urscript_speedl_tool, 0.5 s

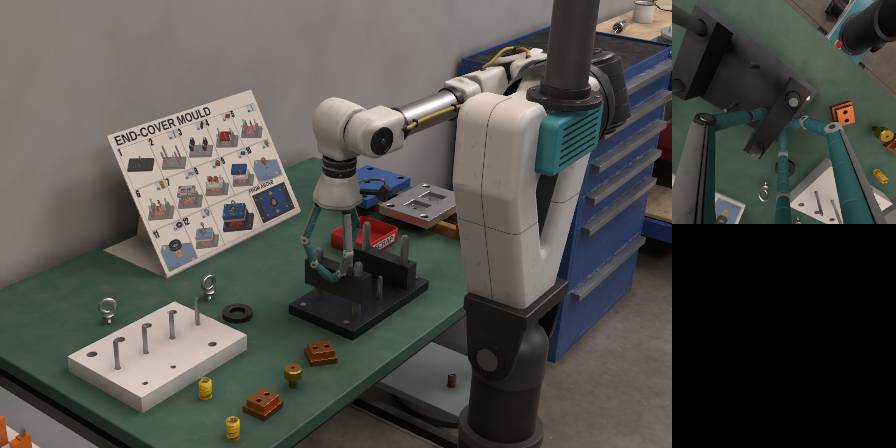R 18 794 1490, -2 100 1, -54 0 -84, 17, tips 0 -33 198, 0 3 197, -8 3 197. Base. Camera 1735, 1 42 91, 100 -3 0

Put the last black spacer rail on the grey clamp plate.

speedl(in_tool([0.002, 0.001, 0.042, 0.00, 0.00, 0.00]), a=5)
rq_move(215)
set_thumb([0.000, 0.000, 0.000])
set_index([0.000, 0.000, 0.000])
set_middle([0.000, 0.000, 0.000])
set_base([0.000, 0.000, 0.000])
